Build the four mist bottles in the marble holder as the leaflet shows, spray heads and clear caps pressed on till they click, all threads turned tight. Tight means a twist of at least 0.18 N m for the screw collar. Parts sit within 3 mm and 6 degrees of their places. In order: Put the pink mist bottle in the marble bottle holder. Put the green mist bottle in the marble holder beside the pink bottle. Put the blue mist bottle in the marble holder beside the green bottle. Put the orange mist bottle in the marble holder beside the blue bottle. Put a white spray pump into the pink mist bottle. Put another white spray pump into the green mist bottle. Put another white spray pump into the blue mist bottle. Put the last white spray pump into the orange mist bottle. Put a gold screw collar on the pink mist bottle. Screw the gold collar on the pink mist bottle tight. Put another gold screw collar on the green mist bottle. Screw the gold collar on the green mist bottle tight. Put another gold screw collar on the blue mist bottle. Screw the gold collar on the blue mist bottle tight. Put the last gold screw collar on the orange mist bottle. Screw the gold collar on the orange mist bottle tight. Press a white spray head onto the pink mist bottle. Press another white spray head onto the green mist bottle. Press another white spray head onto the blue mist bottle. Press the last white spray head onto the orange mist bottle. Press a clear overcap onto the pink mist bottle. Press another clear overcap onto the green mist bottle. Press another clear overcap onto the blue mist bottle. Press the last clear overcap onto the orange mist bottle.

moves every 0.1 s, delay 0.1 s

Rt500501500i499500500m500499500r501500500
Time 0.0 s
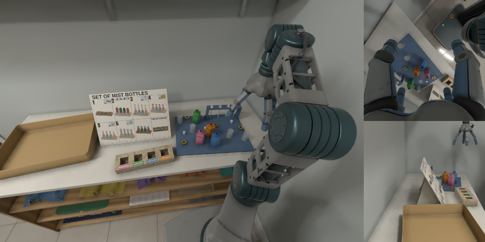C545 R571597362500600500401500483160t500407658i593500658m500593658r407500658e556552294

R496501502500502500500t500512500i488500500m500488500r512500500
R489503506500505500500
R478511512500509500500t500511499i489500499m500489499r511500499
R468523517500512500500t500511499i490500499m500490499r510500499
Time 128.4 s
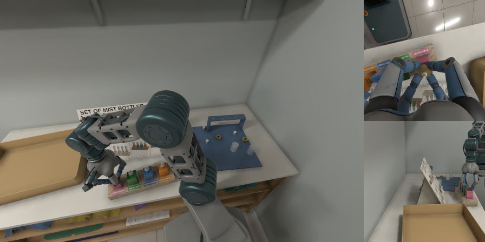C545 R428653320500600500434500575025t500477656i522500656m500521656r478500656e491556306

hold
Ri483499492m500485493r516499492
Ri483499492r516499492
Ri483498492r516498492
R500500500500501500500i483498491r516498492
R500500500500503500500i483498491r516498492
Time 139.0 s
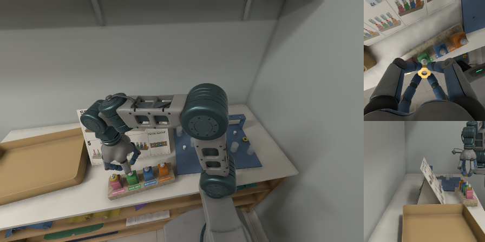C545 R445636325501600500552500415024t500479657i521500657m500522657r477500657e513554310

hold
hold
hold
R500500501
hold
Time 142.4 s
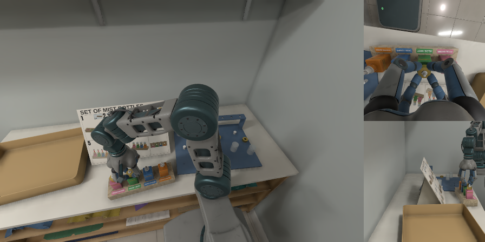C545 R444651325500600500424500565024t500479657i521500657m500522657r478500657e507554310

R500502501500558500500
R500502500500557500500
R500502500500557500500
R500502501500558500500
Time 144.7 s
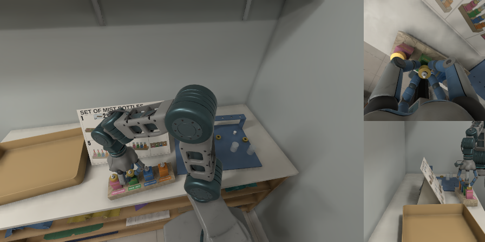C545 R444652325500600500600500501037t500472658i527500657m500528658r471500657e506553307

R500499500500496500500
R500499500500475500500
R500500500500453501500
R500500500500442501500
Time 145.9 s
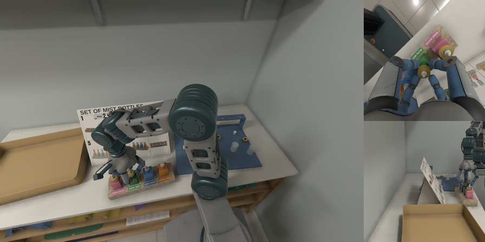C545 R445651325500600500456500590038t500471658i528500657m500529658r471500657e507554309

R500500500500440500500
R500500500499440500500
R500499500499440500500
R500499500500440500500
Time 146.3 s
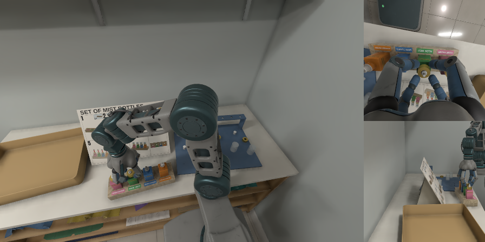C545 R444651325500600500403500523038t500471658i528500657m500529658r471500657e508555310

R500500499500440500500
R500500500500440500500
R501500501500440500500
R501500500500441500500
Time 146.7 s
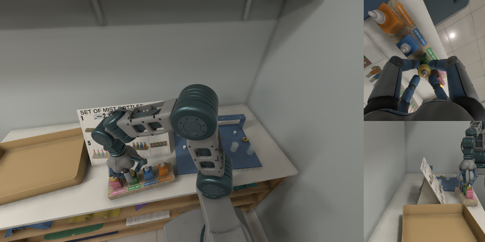C545 R444651325500600500421500439038t500471658i528500657m500529658r471500657e508555311

R500500499500440500500
R500499500500440500500
R500499500500440500500
R500500500500440500500
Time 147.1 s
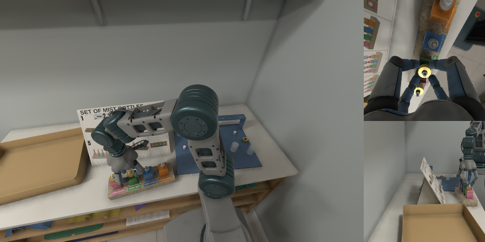C545 R445651325500600500497500400038t500471658i528500657m500529658r471500657e508556311

R500500500500440500500
R500500500499440500500
R500500500499444501500
R500500500500465501500
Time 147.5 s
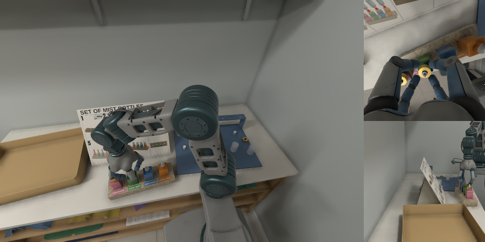C545 R444651325501600500575499434038t500471658i528500657m500529658r471500657e508556311

R500499500500487500500
hold
hold
Rt500506500i494500500m500494500r505500500
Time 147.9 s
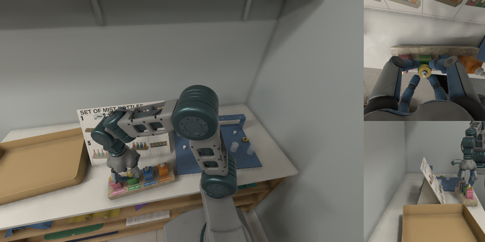C545 R444651325500600500588499452038t500471658i528500657m500529658r471500657e508556311

Rt500512500i489500500m500488500r511500500
Rm500492500r511500500
Rt500501499i498500500m500499499r504500500
Rt500505497i493500496m500490495r505500497
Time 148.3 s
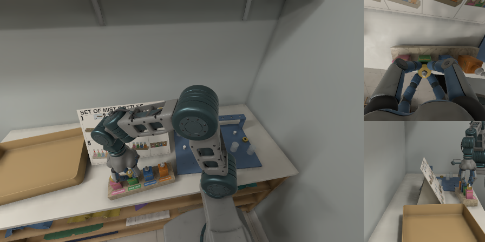C545 R444651325500600500587499451026t500478659i523500659m500524659r477500658e508556311

Rt500510495i485500492m500483492r513500493
R500501500500504500500t500511495r513500493
R500500500500523500500
R500500500501544500500
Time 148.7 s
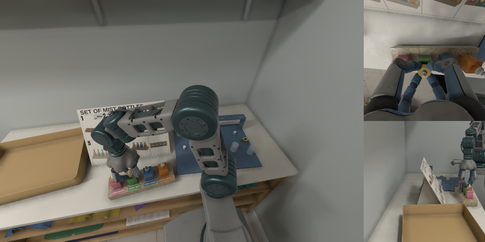C545 R444651325500600500584499446025t500479657i522500657m500523658r478500657e508556311

R500501500501554500500i485500493m500483492r513500493e502502501
R500501500500556500500t500511495i483500492m500481491r515500493
R501501500500556500500t500513494i481500491m500480490r517500492
R499501500500556500500i480500490m500479489r518500491
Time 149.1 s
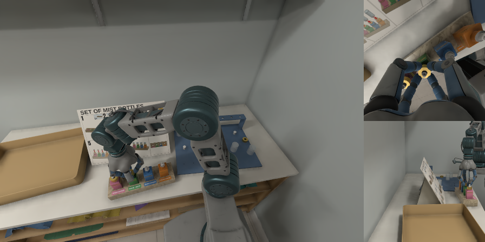C545 R444651325500600500522500402024t500479657i522500657m500522658r478500657e508557311

R500501500500556500500
R500501500500556500500
R500501500500556500500
R499501500500556500500
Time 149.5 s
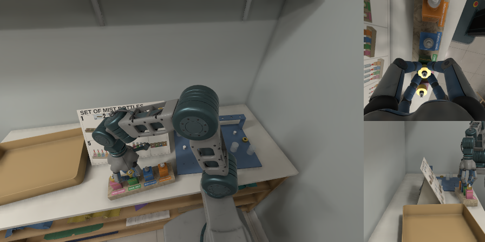C545 R444652325500600500452500412024t500479657i522500657m500522658r478500657e508556311

R500501500500556500500
R500501500500557500500
R500501500500557500500
R500501500500556500500
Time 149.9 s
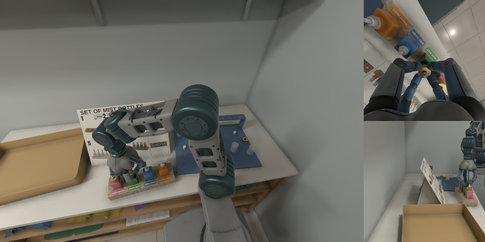C545 R445652325500600500401500487024t500479657i522500657m500522658r478500657e508555311

R500501501500556500500
R500501501500556500500
R500501500500556500500
R499501500500556500500
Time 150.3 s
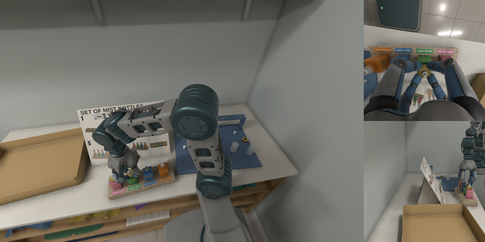C545 R445652325500600500423500564024t500479657i522500657m500522658r478500657e508555310

R499501501500556500500
R500501501500556500500
R500502500500556500500
R500501500500557500500
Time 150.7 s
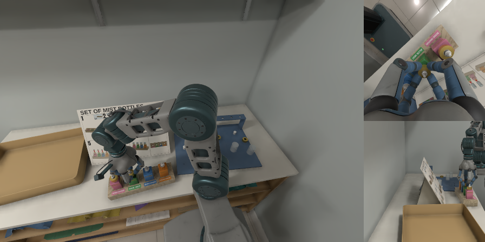C545 R444652325500600500484500599024t500479657i522500657m500522658r478500657e507554309

R500501500500557500500
R500502500501556500500
R500501500501556499500
R500501500500556500500e499501500
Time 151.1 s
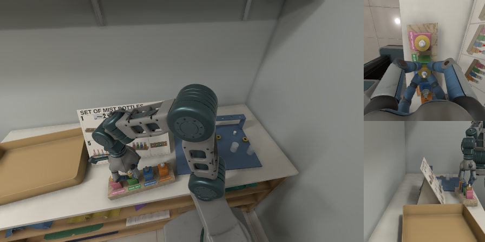C545 R444652325500600500570500571024t500479657i522500657m500522658r478500657e506554308

R500502501500556500500
R501501501500552500500
R500501500500533500500
R500501500500513500500
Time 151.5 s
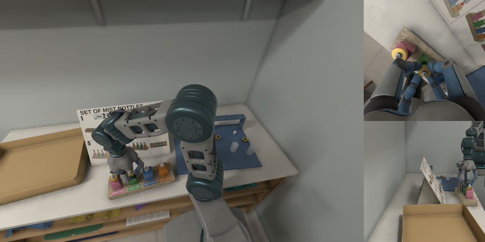C545 R445652325500600500600500502024t500479657i522500657m500522658r478500657e506553307

hold
hold
Rt500510496i485500493m501484493r514500494
Rt500503499i495500498m500495498r505500498
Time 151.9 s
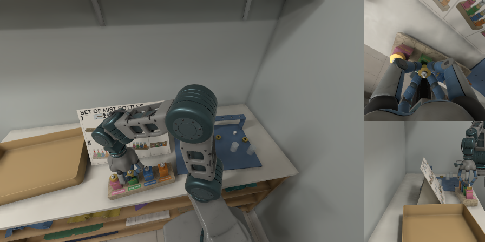C545 R444652325500600500600500497026t500478658i522500658m500523658r477500657e506553307

Rt500499500i501500500m500501500r499500500
Rt500497500i503500500m500503500r497500500
Rt500495500i505500500m500505500r495500500
Rt500494500i506500500m500505500r494500500
Ri504500500r496500501
Rt500498500m500501500r499500501
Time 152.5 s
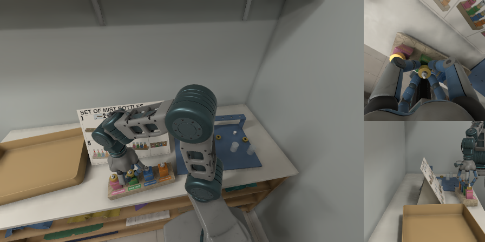C545 R444652325500600500600500497037t500472658i528500658m500528658r472500657e506553307

R500500500500496500500
R500500500500475500500r501500500
R500500500500452500500
R500500500500442500500
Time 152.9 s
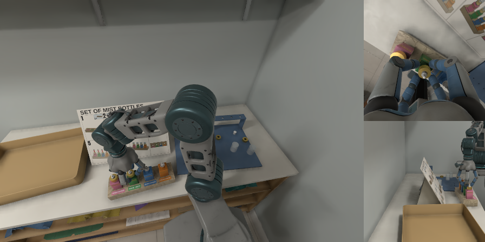C545 R444652325500600500598500522038t500471658i529500658m500529658r472500658e506554308

R500500500500440500500
R500499500500439500500
R501500500499439500500
R500500500499440500500
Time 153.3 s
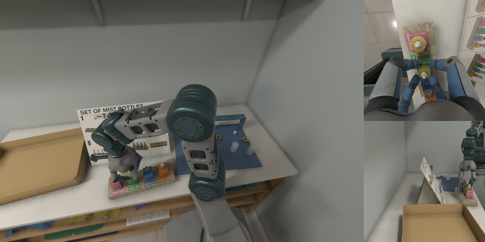C545 R444652325500600500544499590038t500471658i529500658m500529658r472500658e506554309

R500500501500440500500
R500499500500439500500
R500499500500439500500
R500500500499440500500
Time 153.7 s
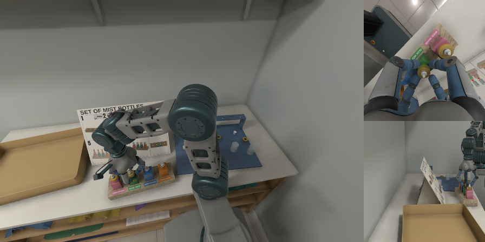C545 R445652325500600500458500591038t500471658i529500658m500529658r472500658e507554309

R500500500499440500500
R500500500500440500500
R500500500500440500500
R500500500500439500500
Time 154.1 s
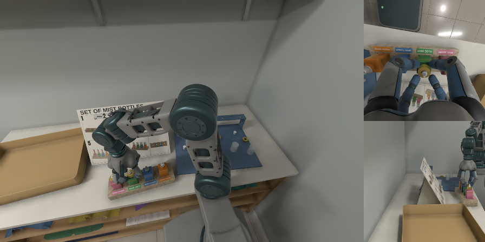C545 R444652325500600500403500525038t500471658i529500658m500529658r472500658e507555310

R500500500500439500500
R500500500500440500500
R500500500500440500500
R500499500500439500500
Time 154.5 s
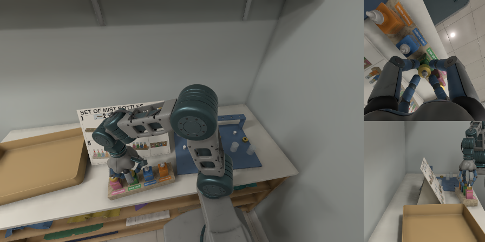C545 R444652325500600500420500440038t500471658i529500658m500529658r472500658e508555311

R500499500500439500500
R501500500500440500500
R500500500500440500500
R500500500500440500500
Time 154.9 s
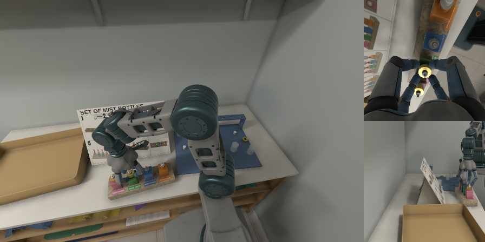C545 R445652325500600500486500401038t500471658i529500658m500529658r472500658e508556311

R500500500500440500500
R500500500500439500500
R500499500500443500500
R500499500500464500500
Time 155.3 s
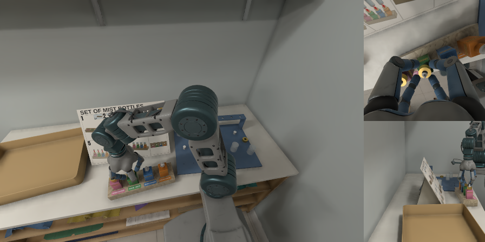C545 R444652325500600500576500435038t500471658i529500658m500529658r472500658e508556311

hold
hold
hold
Rt500512500i488500500m500488500r511500500
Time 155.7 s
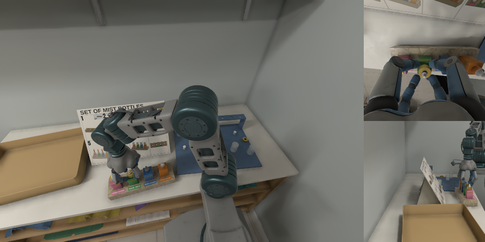C545 R444652325500600500588500452038t500471658i529500658m500529658r472500658e508556311

Rt500504499i495500498m500494498r506500498
Rt500504500i496500500m500495500r505500500
Rt500504498i496500498m500494497r505500498
Rt500510497i488500496m500487495r512500495
Rt500514494i481500491m500480490r519500490
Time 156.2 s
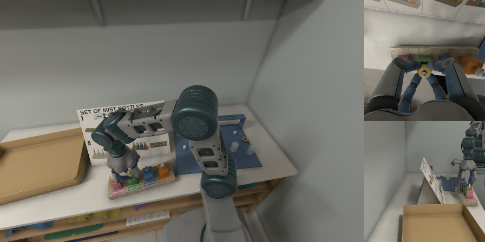C545 R444652325500600500588500452025t500478657i523500657m500523658r478500658e508556311

R500500500500512500500t500514493i480500490m500478489r521500489
R500500500500533500500r520500490
R500500500500549500500t500513494
R500501500500554500500e502502501
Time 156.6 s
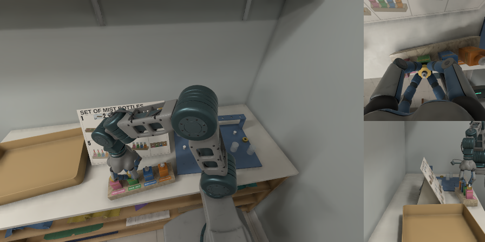C545 R444652325500600500568500427024t500479657i522500657m500522658r478500657e508556311

R500501500500555500500
R501500500500555500500
R500500500500555500500
R500500500500555500500
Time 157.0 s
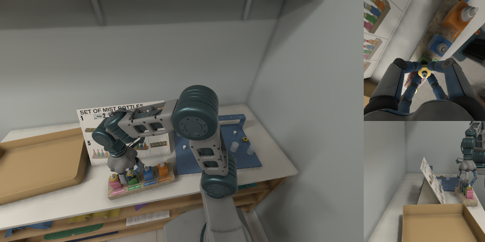C545 R445652325500600500484500401024t500479657i522500657m500522658r478500657e508556311

R500501500500555500500
R500501500500554500500
R500501500500554500500
R500501500500555500500
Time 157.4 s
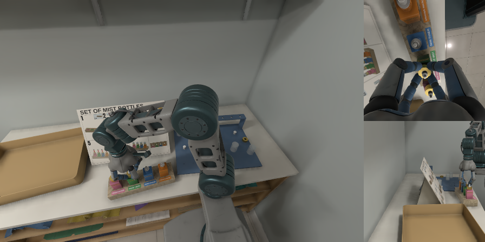C545 R445652325500600500418499443024t500479657i522500657m500522658r478500657e508555311

R499501500500555500500
R499501500500555500500
R500501500500555500500
R499501500500555500500
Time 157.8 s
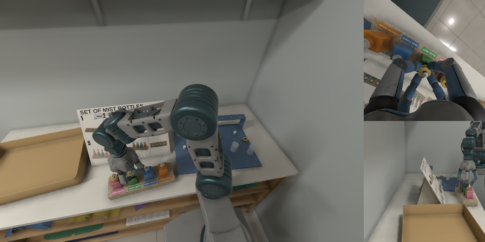C545 R445652325500600500402500519024t500479657i522500657m500522658r478500657e508555310

R499501501500555500500
R500500500500484500500
hold
hold
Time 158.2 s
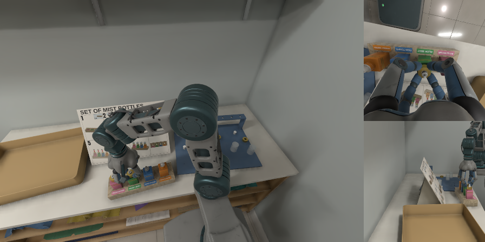C545 R445652325500600500405500531025t500478657i522500657m500522658r478500657e508555310

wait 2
Rt500508496i488500494m500487494r512500494
Rt500501499i498500499m500498499r502500499
Rt500498500i502500500m500502500r498500500
Rt500497500i504500500m500504500r496500500
Rt500492500i508500500m500507500r493500500
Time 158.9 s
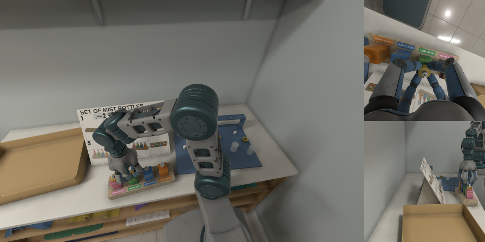C545 R445652325500600500403500525029t500476658i524500657m500524658r476500658e508555310

Rt500490500i509500500m500509500r491500500
Rt500493500i506500500m500506500r494500500
Rt500498500
R500495500
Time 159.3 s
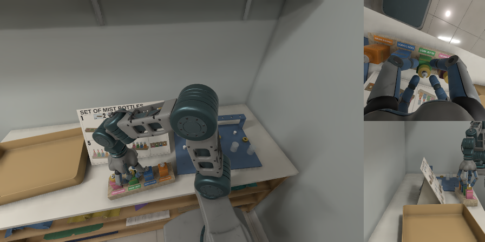C545 R445652325500600500403500525045t500467658i532500657m500532658r468500658e508555310

R500484500500501500500
R507476502
R524476508500502500500
R540481513500503500500
